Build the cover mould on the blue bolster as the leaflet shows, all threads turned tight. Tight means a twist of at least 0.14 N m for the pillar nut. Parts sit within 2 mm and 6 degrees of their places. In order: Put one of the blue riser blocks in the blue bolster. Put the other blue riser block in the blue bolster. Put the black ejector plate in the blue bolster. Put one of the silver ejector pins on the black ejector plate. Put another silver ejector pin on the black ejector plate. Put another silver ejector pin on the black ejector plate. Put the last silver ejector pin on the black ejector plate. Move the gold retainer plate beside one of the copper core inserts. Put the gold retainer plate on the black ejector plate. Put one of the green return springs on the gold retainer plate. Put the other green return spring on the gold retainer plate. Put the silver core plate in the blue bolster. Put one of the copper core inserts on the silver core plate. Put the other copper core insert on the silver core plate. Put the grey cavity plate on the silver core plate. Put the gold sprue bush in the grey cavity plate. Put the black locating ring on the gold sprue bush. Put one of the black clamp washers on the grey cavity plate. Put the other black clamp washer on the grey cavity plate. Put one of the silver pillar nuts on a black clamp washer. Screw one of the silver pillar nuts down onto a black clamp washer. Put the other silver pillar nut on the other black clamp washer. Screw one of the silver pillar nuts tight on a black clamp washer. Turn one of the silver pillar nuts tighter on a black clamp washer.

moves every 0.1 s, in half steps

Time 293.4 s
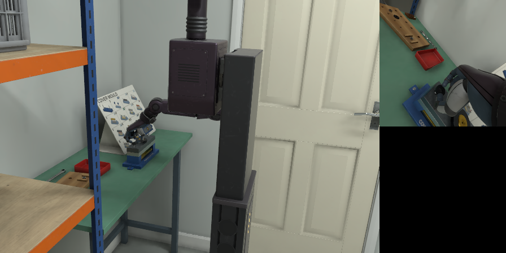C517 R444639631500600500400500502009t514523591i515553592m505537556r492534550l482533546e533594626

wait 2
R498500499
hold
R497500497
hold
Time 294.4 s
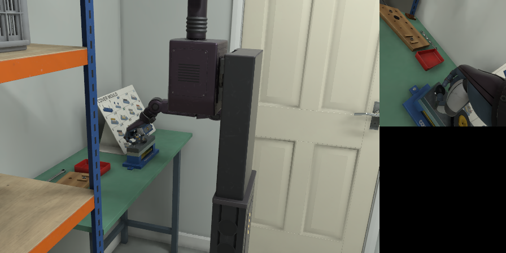C517 R444639631500600499400500502009t514523591i515553592m505537556r492534550l482533546e533594627

R497498503494500500500
R498504501
R499510498
R501514496
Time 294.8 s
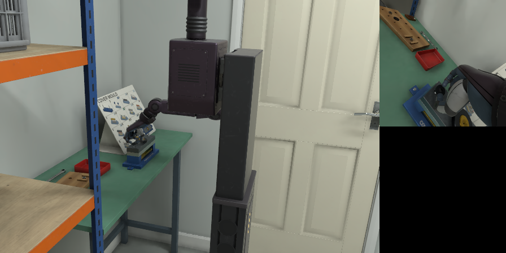C517 R443640632500600496400500502009t514523591i515553592m505537556r492534550l482533546e532593627

R499516498
R499516498
R499512498
R499506498
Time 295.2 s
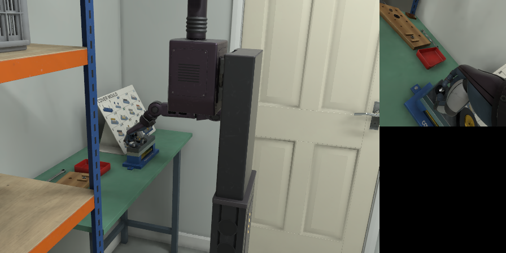C517 R443643632500600496400500502009t514523591i515553592m505537556r492534550l482533546e532594626

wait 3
Rt500502499r500501499l500501499
Rt500501500i500499500r500501500l500501500
Rt500499500i500501500r500499500l500499500
Rt500496500i500503500r500499501l500499500
Rt499494500i499506500
Rt499494500i499508500m500500503r500500502l500500501
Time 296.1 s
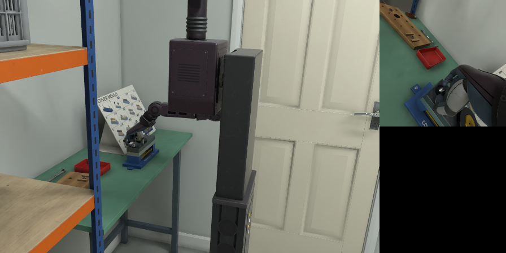C517 R443643632500600496400500502013t514521591i515555592m505537556r492533550l482533545e532594626

R499498498m500500504l501500503
Rm500500504r500500502
Rm500500503r500500502l500500502
hold
Rr500500502l500500501
Rm500500501l500500501
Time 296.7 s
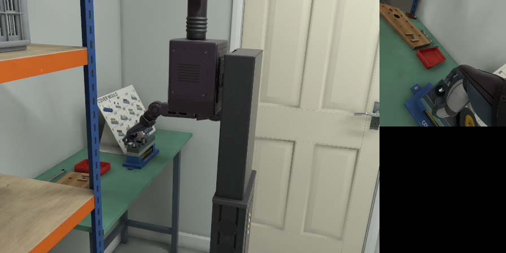C517 R443643632500600496400500502021t513516591i514562592m505536562r492533554l482533549e532594626

hold
R499498498l500500501
R499486498
R496474495
R485478475
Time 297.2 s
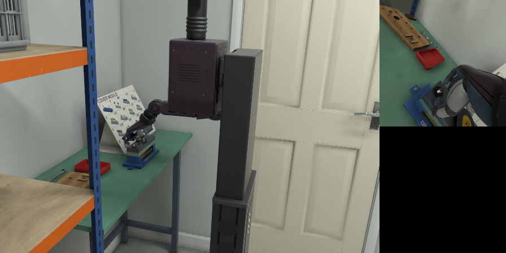C517 R443641632500600496400500502021t513516591i514562592m505536562r492533555l482532550e532593627

R471492454502498499500
R456504433
R446508420500498500500
R442510412501496502500
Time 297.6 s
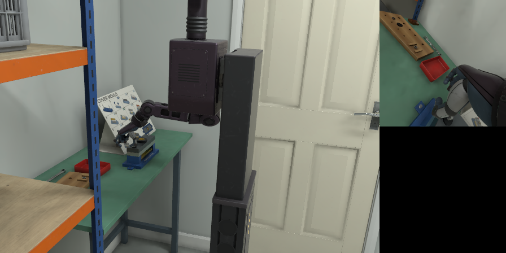C517 R434640618500600497400500500021t513516591i514562592m505536562r492533555l482533550e524600621

R444512412e442538442
R444512412502498499500
R443512410502498499500
R444512412500496500500
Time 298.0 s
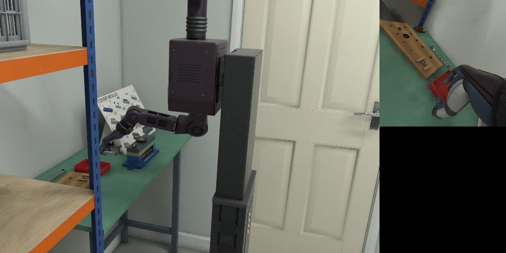C517 R422643599500600498400500498021t513516591i514562592m505536562r492533555l482533550e511607608

R444512412501496502500
R444512412
R444512412502498499500e438500464
R444510412502496499500e430488488
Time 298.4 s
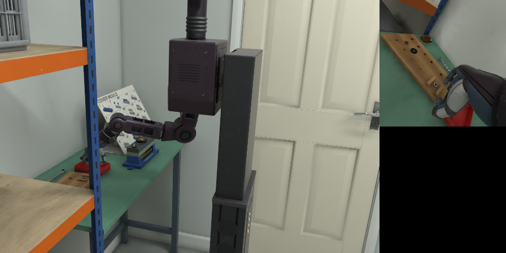C517 R409645580500600499400500496021t513516591i514562592m505536562r492533555l482533550e497609597

R445512414e427482493
R445512414501498502500e425478484
R445510414501496502500e431480461
R451510420e441484444
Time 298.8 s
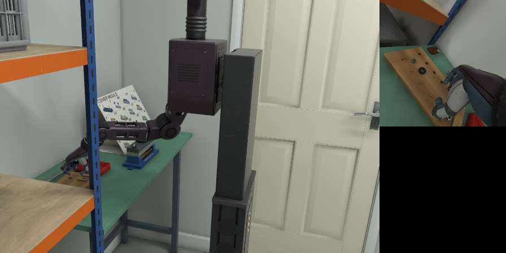C517 R397648562500600500400500494021t513516591i514562592m505536562r492533555l482533550e481605592

R457510427500498500500e449482444
R465506443e456480461
R477504461e465482481
R488502480
